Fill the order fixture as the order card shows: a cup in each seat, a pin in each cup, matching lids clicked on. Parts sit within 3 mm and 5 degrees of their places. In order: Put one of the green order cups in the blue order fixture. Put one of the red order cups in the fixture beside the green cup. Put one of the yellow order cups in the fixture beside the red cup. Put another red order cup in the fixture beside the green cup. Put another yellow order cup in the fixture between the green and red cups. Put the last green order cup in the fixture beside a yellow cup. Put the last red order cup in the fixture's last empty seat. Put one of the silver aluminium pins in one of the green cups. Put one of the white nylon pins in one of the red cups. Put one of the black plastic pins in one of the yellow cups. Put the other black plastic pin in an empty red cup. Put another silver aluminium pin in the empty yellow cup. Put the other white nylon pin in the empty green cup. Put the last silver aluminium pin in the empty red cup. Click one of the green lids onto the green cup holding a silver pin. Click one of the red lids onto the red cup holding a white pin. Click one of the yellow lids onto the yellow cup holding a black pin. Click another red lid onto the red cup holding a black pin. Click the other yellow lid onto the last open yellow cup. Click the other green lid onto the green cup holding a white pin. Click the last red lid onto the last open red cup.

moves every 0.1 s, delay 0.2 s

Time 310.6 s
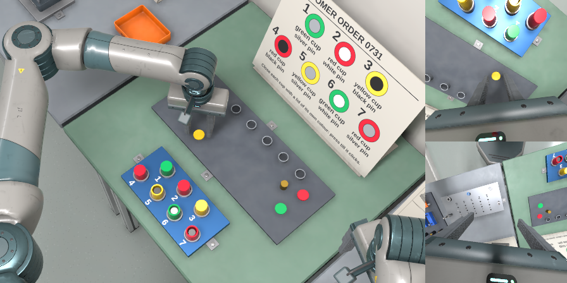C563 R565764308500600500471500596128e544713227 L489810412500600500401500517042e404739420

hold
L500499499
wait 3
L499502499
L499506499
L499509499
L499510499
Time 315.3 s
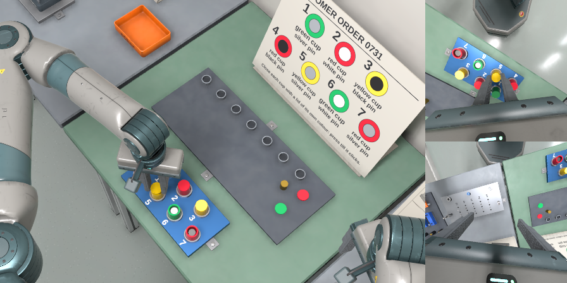C563 R565764308500600500471500596128e544713227 L465804372500600500401500517026e395738419

L500503499
L499503499
L499504499
L499506499
L499508499
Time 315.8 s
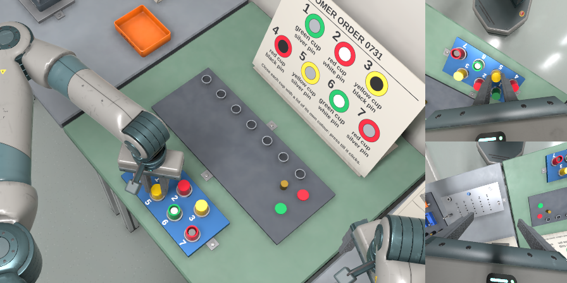C563 R565764308500600500471500596128e544713227 L466805372500600500401500517026e395739419

L499509499
L499509499
hold
hold
hold
L499500499
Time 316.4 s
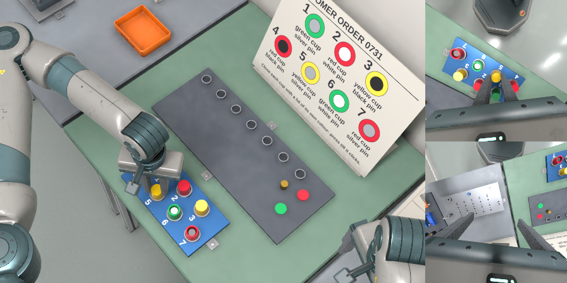C563 R565764308500600500471500596128e544713228 L465806372500600500401500517026e395739419

L499493499
L499492499
hold
L499494498
hold
hold
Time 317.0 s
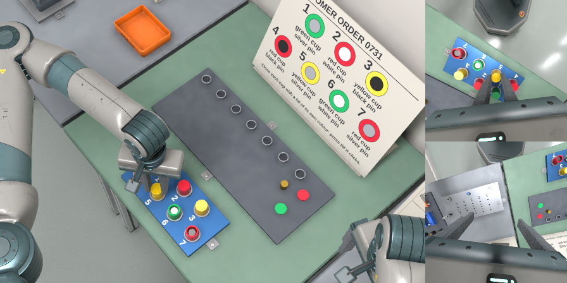C563 R565764308500600500471500596128e544713227 L465804372500600500401500517026e395739419

hold
hold
hold
L499502499
L499505499
L499505499
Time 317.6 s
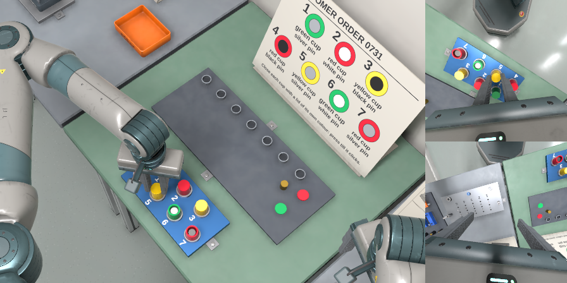C563 R565764308500600500471500596128e544713227 L465804372500600500401500517026e395739419

L500503499
hold
L500500499500500500512
hold
L499499499
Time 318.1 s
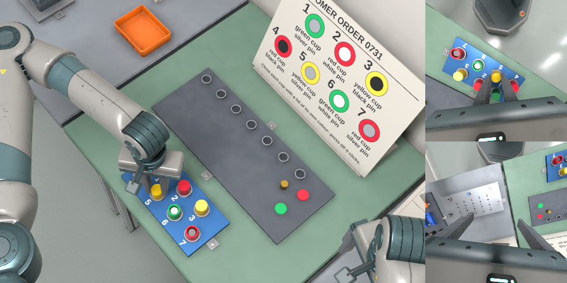C563 R565764308500600500471500596128e544713227 L466806372500600500401500517026e395739419

hold
L499498499
L499492499
L501485498500500500503
L509472497e515492502
Re500503502 L521464496e529490503
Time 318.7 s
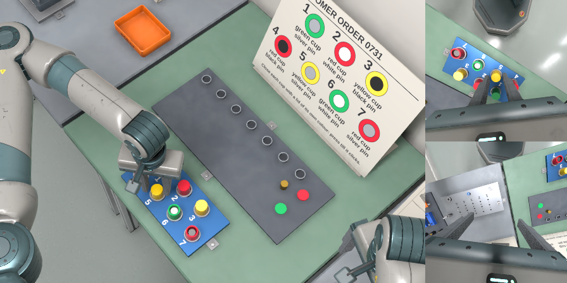C563 R565764308500600500471500596128e544713227 L465805372500600500401500517042e395739419

L539467494e548490503
L555477492
L565487491
L570494491
L572497490
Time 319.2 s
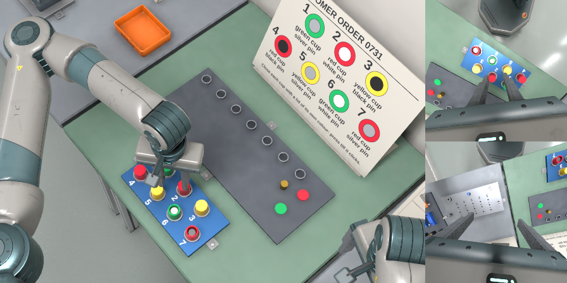C563 R565764308500600500471500596128e545714227 L478794371500600499401500517041e407736420

L573499490501500499500
L573499490e569498483
L573500490
L573500490
L571504490
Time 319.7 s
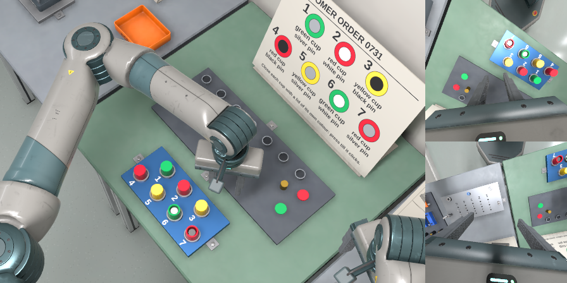C563 R565764308500600500471500596128e545713227 L508793367499600499401499517041e436736416

L563516491
L552529493
L535537496
L520539497e517517490
L509532499
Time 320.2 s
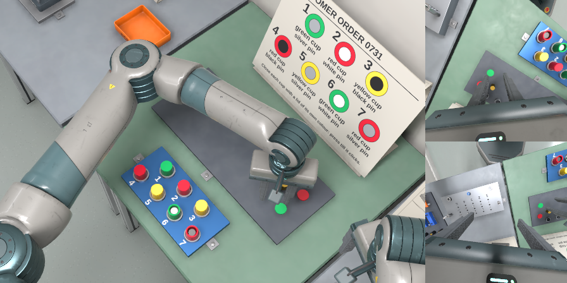C563 R565764308500600500471500596128e544714227 L533799364499600499401499517041e459737407

L503523499
L500513499
hold
hold
hold
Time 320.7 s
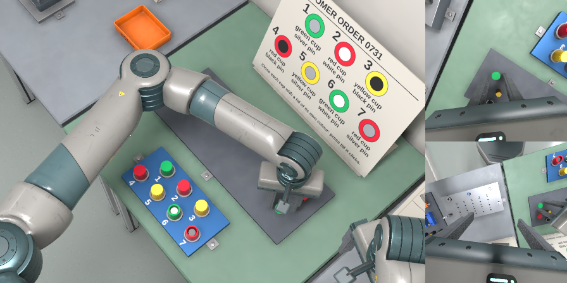C563 R565764308500600500471500596128e545713227 L537810364500600500401500517041e463742405

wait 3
L500502498
L500506498
L500509499
L499510499
L499507499
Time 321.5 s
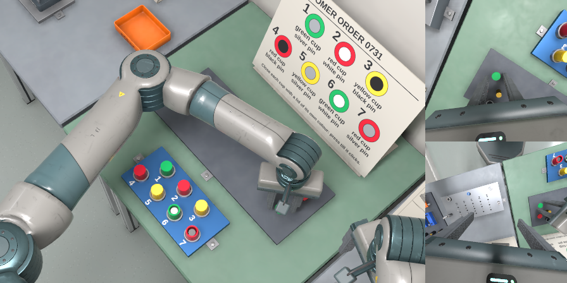C563 R565764308500600500471500596128e545713227 L537811364500600500401500517041e463743405

hold
hold
L499499499500500500487
hold
hold
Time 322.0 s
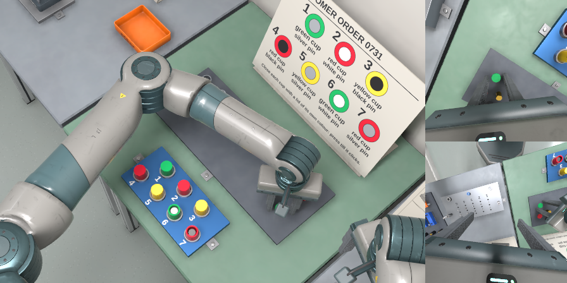C563 R565764308500600500471500596128e545713227 L537814364500600500401500517041e463744405

hold
L500499499500500500486
hold
hold
hold
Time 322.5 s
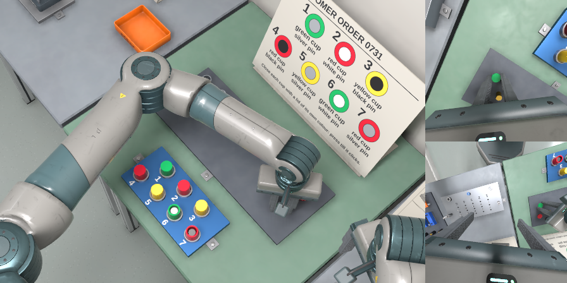C563 R565764308500600500471500596128e545713227 L537814364500600500401500517026e462744405

L499494499
L498487499
L493474499501501500500
L485464498500502500500
L469464496500504500500
L454471496500504500500
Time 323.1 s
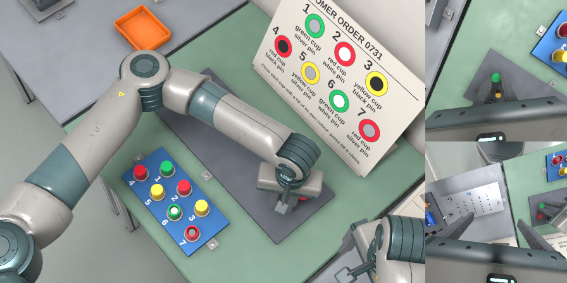C563 R565764308500600500471500596128e545713227 L536809364500600500402500517026e462743405

L441482496500504500500e461491519
L435491495500504501500
L432496495500504501500
L431498494500504502500
L431499494499504501500
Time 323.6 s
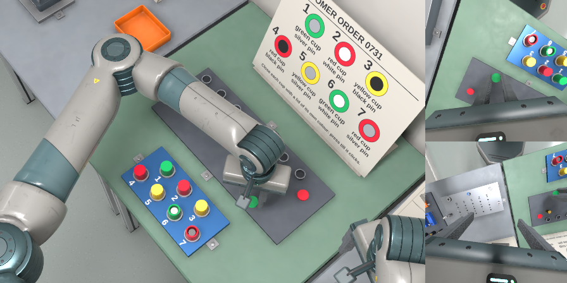C563 R565764308500600500471500596128e545713227 L517800363501600500403501523026e450738412

L431500494499504501500
L434500495499504501500
L439500495500504501500
L448501495
L457502495500503501500
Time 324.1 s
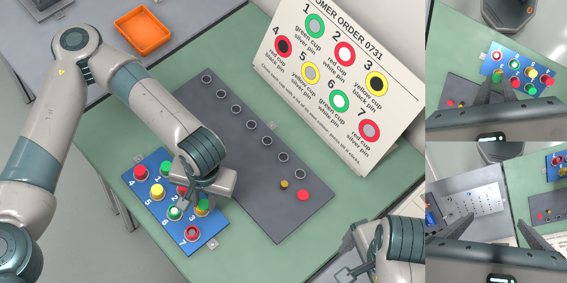C563 R565764308500600500471500596128e545713227 L490800361501600500404501528026e429738418

L470504497
L482505498
L491504498
hold
hold
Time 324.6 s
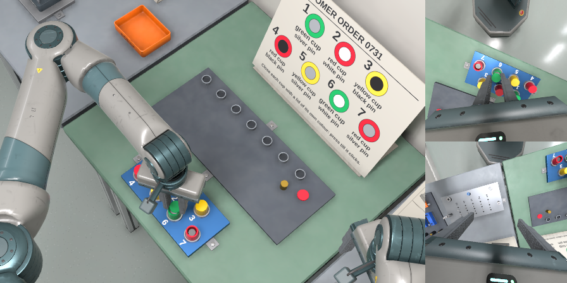C563 R565764308500600500471500596128e545713227 L476802360500600500405500531026e416739420

hold
hold
L499499499
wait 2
L499501499
L499503499
L499505499
L499506498
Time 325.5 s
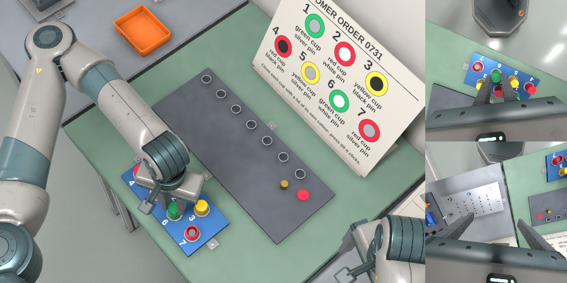C563 R565764308500600500471500596128e545713227 L476803360500600500405500531026e416739420

L499506498
L499505498
L500504499
L500503499
L500504499
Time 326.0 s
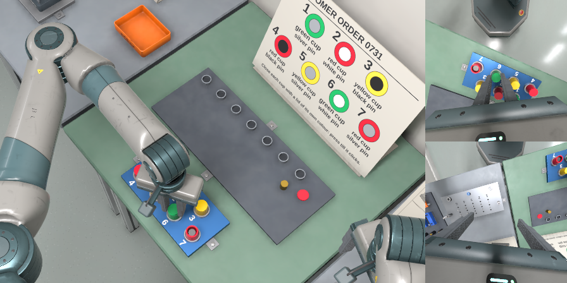C563 R565764308500600500471500596128e545713227 L476805360500600500405500531026e416740420

L500506499
L500508499e501501500
L500510499e501501500
hold
hold
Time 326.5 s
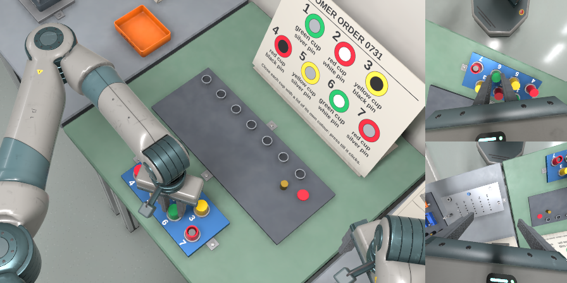C563 R565764308500600500471500596128e545713227 L476806360500600500405500531027e416740420

hold
hold
L499500499
L499493499
L499492499
hold
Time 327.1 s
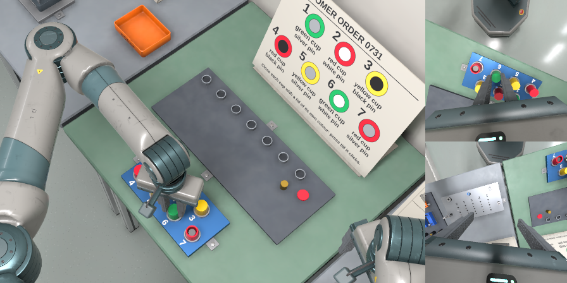C563 R565764308500600500471500596128e545714228 L476806360500600500405500531026e416740420

L499494498
hold
hold
hold
hold
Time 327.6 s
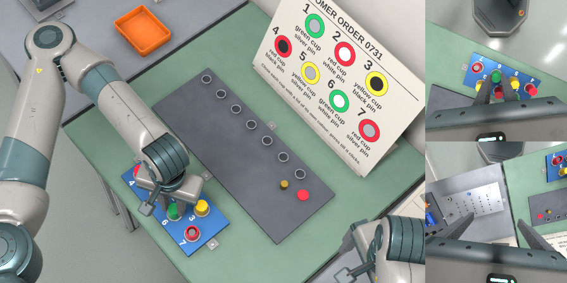C563 R565764308500600500471500596128e545713227 L476804360500600500405500531026e416739420

hold
L499502499
L499505499
L499505499
hold
hold
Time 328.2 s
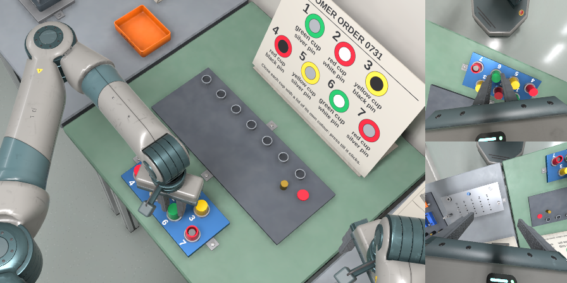C563 R565764308500600500471500596128e545713227 L476805360500600500405500531026e416739420

L500500499500500500513
hold
hold
hold
L499498499
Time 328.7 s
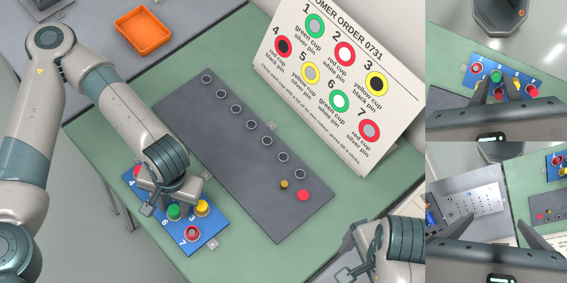C563 R565764308500600500471500596128e545713227 L476806360500600500405500531039e416740420

L499492499
L502484499500501500503
L512474501
L525467503500502500500
L543471506500503500500
L558480508500503500500e546493493
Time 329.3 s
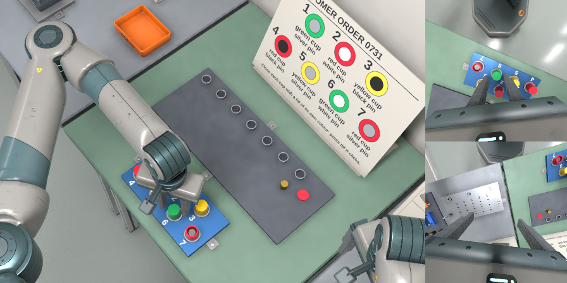C563 R565764308500600500471500596128e545713227 L477802360500600500405500532042e416738420

L567490509501503500500e553495490
L571495510501503500500
L572498511501504499500
L573498511501504499500
L573499511501504499500
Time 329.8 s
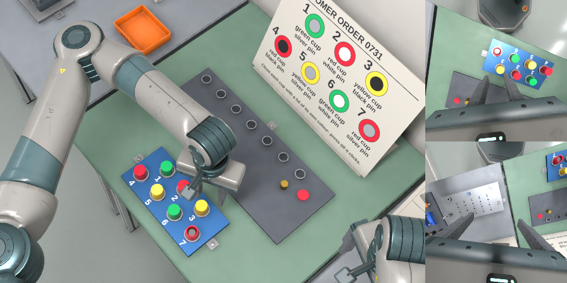C563 R565764308500600500471500596128e545714227 L499795364499600499407499536042e434736417

L574499511501503499500
L574500511501503499500e553500476
L573502511501503499500e551500474
L566513510501504498500e548503473
L556524509
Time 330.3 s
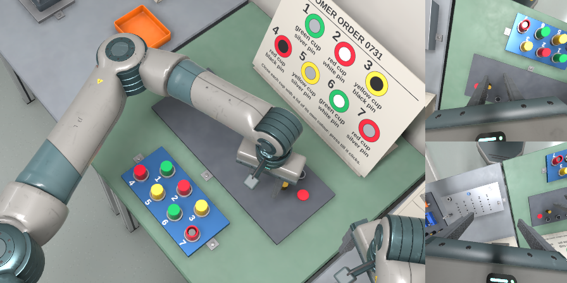C563 R565764308500600500471500596128e544714227 L528794369499600499408499540042e455736409

L540533507501503499500
L525536504501502499500
L512531502501502499500
L504523500
L501513499
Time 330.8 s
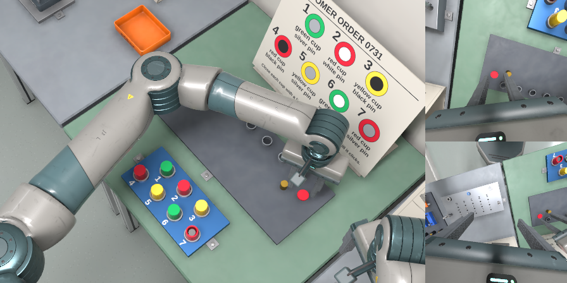C563 R565764308500600500471500596128e545713227 L549803372499600499410499544042e470739401

L500506499
hold
hold
hold
hold
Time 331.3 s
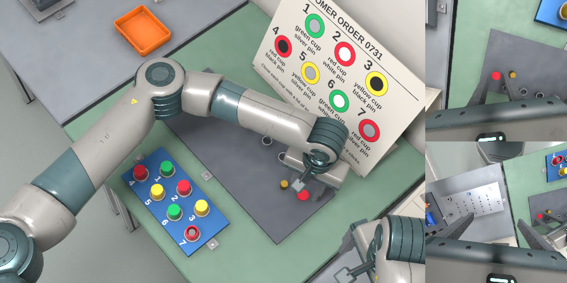C563 R565764308500600500471500596128e545713227 L551809372500600500411500545042e470742400

hold
L499502499
L499507499
L499510499
L499511499
L499508499
hold
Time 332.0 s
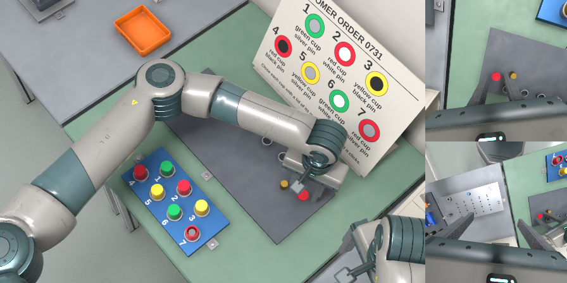C563 R565764308500600500471500596128e545713227 L551812372500600500411500545042e470743400

hold
L499499499500500500486
hold
hold
L500499499
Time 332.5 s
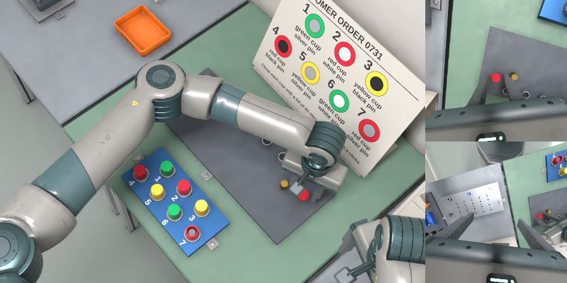C563 R565764308500600500471500596128e545713227 L551814372500600500411500545030e470745400

L500499499500500499486
hold
hold
hold
L499493499
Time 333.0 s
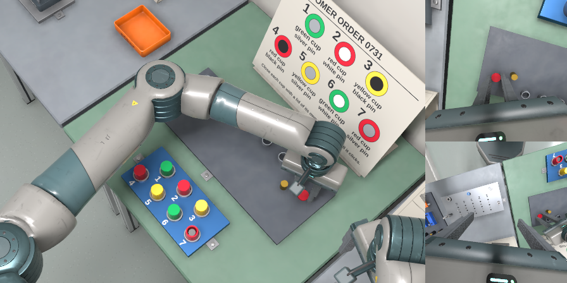C563 R565764308500600500471500596128e545713227 L551814373500600500411500545026e470745400

L497485498
L491471495
L481462492e493482506
L465464486e483483512
L450473480500500501500e473488517
L438485476e466494520
